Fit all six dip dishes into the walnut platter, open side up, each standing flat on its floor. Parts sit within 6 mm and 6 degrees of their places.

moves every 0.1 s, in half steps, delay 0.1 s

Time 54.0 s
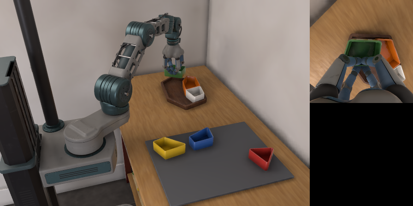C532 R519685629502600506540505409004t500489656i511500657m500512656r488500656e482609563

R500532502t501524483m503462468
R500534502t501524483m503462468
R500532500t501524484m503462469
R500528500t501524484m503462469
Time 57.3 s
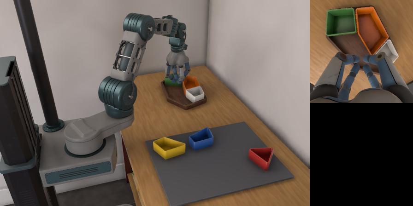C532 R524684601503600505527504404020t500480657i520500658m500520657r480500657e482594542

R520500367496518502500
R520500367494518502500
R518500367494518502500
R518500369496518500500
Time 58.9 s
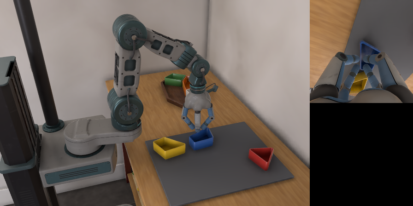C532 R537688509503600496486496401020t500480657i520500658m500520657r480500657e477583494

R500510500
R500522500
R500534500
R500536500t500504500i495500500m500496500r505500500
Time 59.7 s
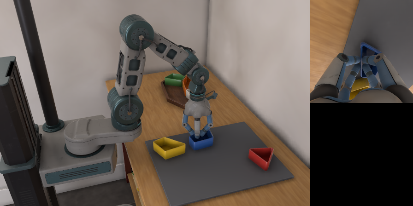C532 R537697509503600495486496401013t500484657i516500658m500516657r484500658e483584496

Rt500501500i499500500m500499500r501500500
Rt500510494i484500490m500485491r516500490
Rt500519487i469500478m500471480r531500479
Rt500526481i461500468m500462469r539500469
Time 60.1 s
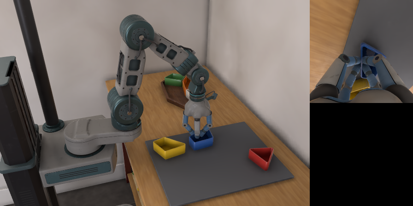C532 R536697509503600496486496401006t500488656i513500657m500513656r487500656e483584496

R500498500t500522485i466500474m500467475r534500475
R500486500t500516490i473500481m500474482r526500482
R500472500m500474483r526500483
R500456500
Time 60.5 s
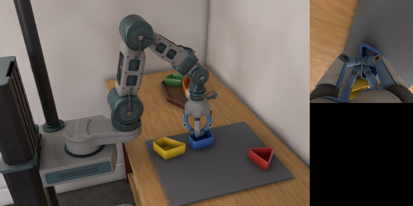C532 R536695509503600496486496401005t500488656i512500657m500512656r488500656e482584496

R500444504500498500500t500518489i471500480m500472481r528500481
R497446516500490500500t500520487i468500476m500469477r531500477
R494456532500480500500t500522485i464500472m500466473r535500473
R488470561500460500500t500523484i463500470m500464472r536500472
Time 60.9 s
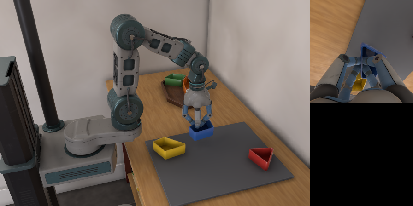C532 R536685511504600496491496400005t500488656i512500656m500512656r488500656e475583494

R485480585500444500500
R482490599498434500500
R482496605500430500500
R480498605500430500500
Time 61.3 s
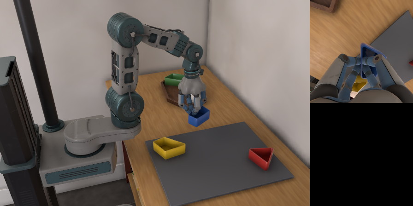C532 R533681530505600497533496406005t500488655i512500656m500512656r488500656e474583499

R480498605500430500500
R480500605500430500500
R482502605502432500500
R482504605502432500500
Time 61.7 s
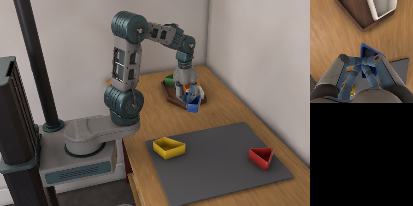C532 R528681553505600500576496435005t500488655i512500656m500512656r488500656e476584508

R480506603502430500500
R480508601500432500500
R482508593500438500500
R488506571502454500500
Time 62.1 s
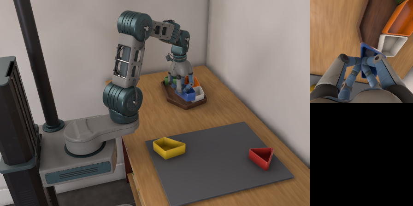C532 R524683575504600502598496481005t500488655i512500656m500512656r488500656e480587521

R493502544502470498500
R497500518502486498500
hold
hold
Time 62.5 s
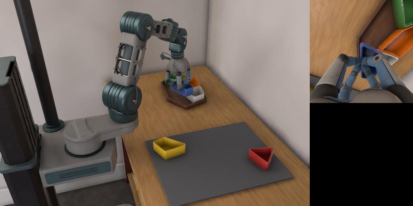C532 R523684583504600503600496500005t500488655i512500656m500512656r488500656e481589528

hold
hold
R502506500
R502516500500502500500
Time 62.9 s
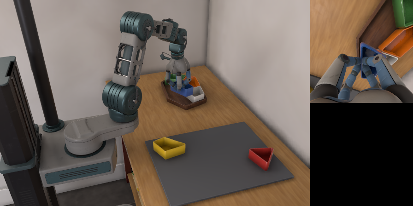C532 R523684583504600504600496500004t500488655i512500656m500512656r488500656e482589528

R502526500
R500532502
R500534500
R500532500
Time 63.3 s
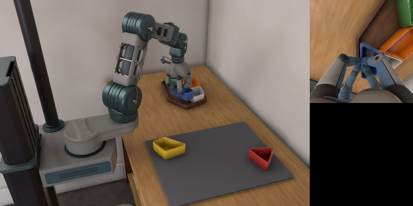C532 R523690583504600503600496499004t500488655i512500656m500512656r488500656e483590530

R500528500
R500524498
R500518498
R500512498
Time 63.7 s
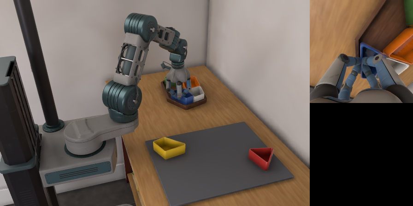C532 R523696583504600503600496499004t500488655i512500656m500512656r488500656e485592532

R500508498
R500504496
hold
hold
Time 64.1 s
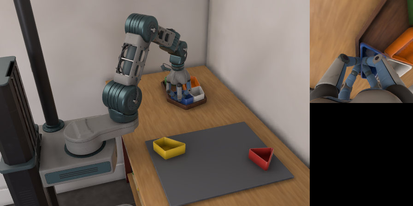C532 R523698583504600504600496499005t500488655i512500656m500512656r488500656e485592532

hold
Rt500517490i470500479m500472480r528500481
R502498498t500506497i489500494m500490494r510500494
Rt500499500i501500500m500501500r499500500
R500498500t500497500i503500500m500503500r497500500
Rt500496500i504500500m500504500r496500500
hold
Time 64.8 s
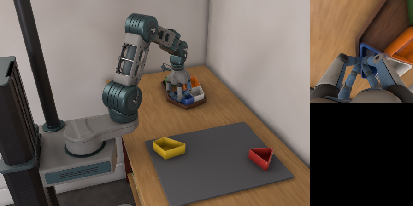C532 R523698583504600504600496499009t500486656i514500657m500514656r486500657e485592532

Ri502500499
R500498500
R500488500i502500500m500501500r499500500
R500476498t500498501i502500501m500502501r498500501
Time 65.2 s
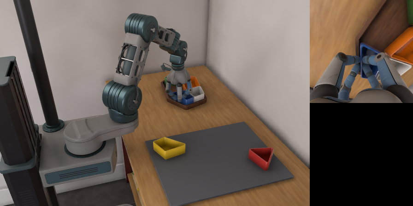C532 R523697583504600504600496499015t500483656i517500656m500517656r483500656e485592532

R500460498i502500501r497500501
R500452498t500497501i502500501m500502501
R497456484498498500500e492488471
R494464464
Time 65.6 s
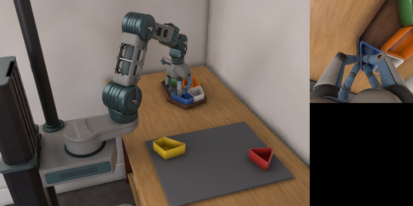C532 R523689582504600504600496499019t500481657i519500657m500519657r481500657e483590529

R490474431498494502500i501500500m500501500r499500500
R486484405496492504500
R483492387496490504500
R481496381496490504500
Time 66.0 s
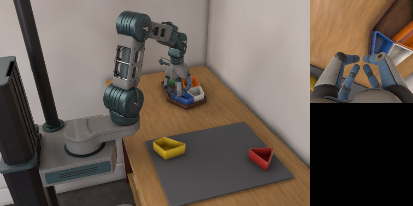C532 R521684566503600502600497504021t500480657i520500657m500520657r480500657e480586517

R481500379496490504500
R481500381494490506500
R481502381494490506500
R481506381496490504500
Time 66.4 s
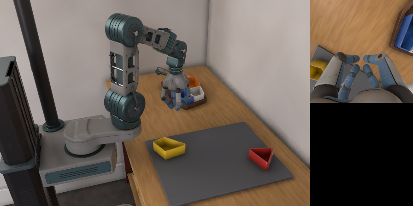C532 R517683540501600499599499512021t500480657i520500657m500520657r480500657e473583498

R481510379496490504500
R481512381496490506500
R483514385496490506500e478502431
R484514393496490504500e486502429
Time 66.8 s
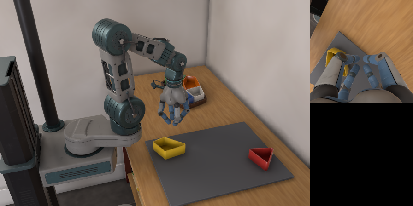C532 R512686514498600497598502519021t500480657i520500657m500520657r480500657e465582482

R487512417496492504500e493500445
R491508449e498500468
R497504478
hold
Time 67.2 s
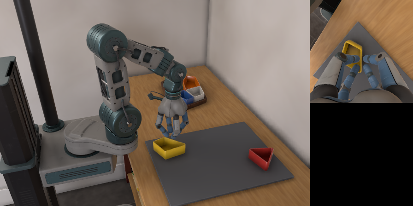C532 R510688499497600495597505524021t500480657i520500657m500520657r480500657e462582470

hold
hold
hold
R500510500
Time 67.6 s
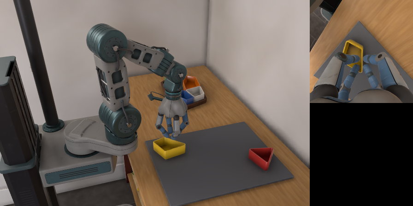C532 R510688498496600495597505524021t500480657i520500657m500520657r480500657e462582470

R500524500
R500534500e528500508
R500536500t500505500i495500500m500496500r505500500e530502506
R500528498e522502503
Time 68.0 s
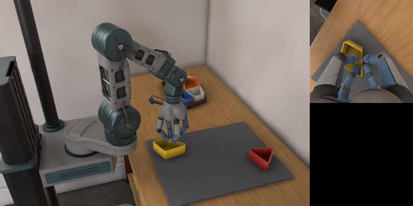C532 R510694498496600494597505524021t500480657i520500657m500520657r480500657e466582471

R500518500t500505500m500496500r505500500e514502503
R500508500t500505500i495500500m500495500r505500500e508502498
Rt500505500i501500500r505500500
R500500500500498500500t500501500i499500500m500499500r501500500
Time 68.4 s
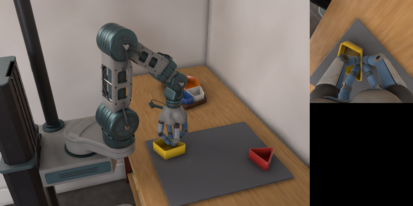C532 R510697498496600494597505524011t500486658i516500658m500516658r485500658e469583472

Rt500510494i484500491m500485491r515500491
Rt500519487i468500479m500470479r529500479
Rt500526481i461500469m500462469r538500469
R500498500t500524483m500464472r536500471
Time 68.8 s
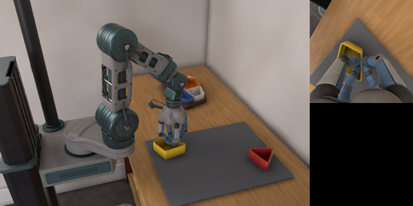C532 R510697498496600494597505525005t500488656i513500656m500513656r488500656e469583472

R500486500i464500471
R500472500i464500472
R500456498e476498472
R500444502
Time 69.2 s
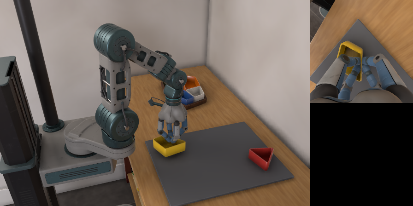C532 R510693498496600495597505525004t500489656i512500656m500512656r489500656e467583470

R499446516500496500500
R502456540498488500500
R506470574498478502500
R506480603500470502500
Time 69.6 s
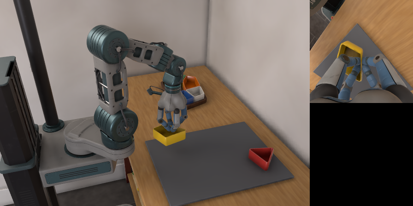C532 R510683504497600494595504530004t500489656i512500656m500512656r489500656e463582467

R507490621500464500500
R507496625500462500500
R507500625500462500500
R507500625500464500500
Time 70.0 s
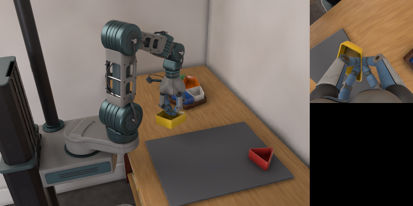C532 R512681530498600493584505554004t500489656i512500656m500512656r489500656e472583481

R506500627500464500500
R506500627502462500500
R507500625502462498500
R507498623502462498500
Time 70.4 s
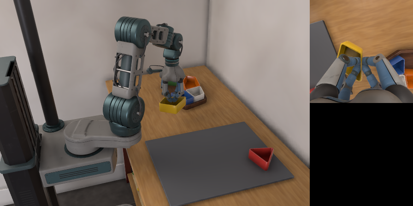C532 R513681557500600493565506576004t500489656i512500656m500512656r489500656e479586502

R507500625500462500500
R507502625500462500500
R506504627502462498500
R507506625502464498500
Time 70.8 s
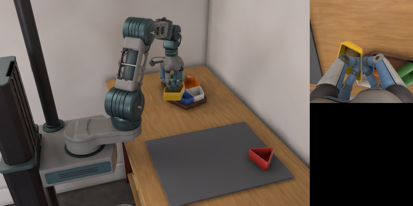C532 R515681584501600493541506591004t500489656i512500656m500512656r489500656e483593524

R507508621502464498500
R505508611500466498500
R503506582500476498500
R503502552502484498500
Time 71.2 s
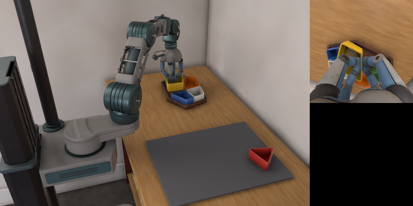C532 R516683610503600493515506599004t500489656i512500656m500512656r489500656e484606551

R505500524
hold
hold
hold
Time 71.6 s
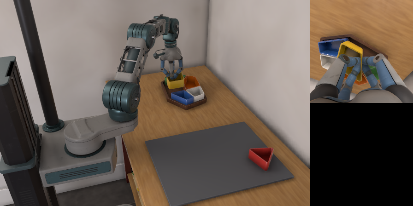C532 R516684614504600494512505599004t500489656i512500656m500512656r489500656e483608554

hold
hold
R500506498
R502516498
R502526500
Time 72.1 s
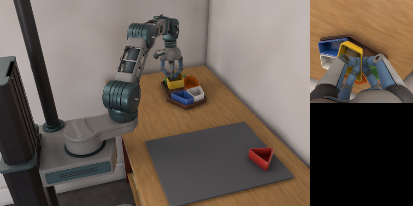C532 R517685614504600495512505599004t500489656i512500656m500512656r489500656e484608553

R502532500
R500534500
R500534500
R498530500
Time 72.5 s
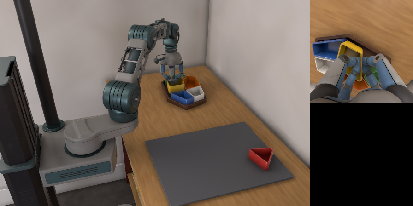C532 R517691614504600494512505599004t500489656i512500656m500512656r489500656e485610554

R498524500
R500516498
R502512496e504508496
R502508496e504508494
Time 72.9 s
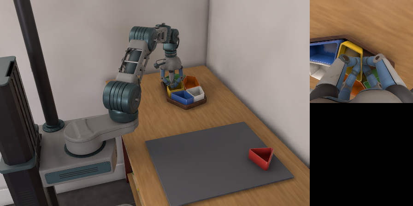C532 R517697614504600495512505599004t500489656i512500656m500512656r489500656e485611555

R502502496
R500500498
hold
hold
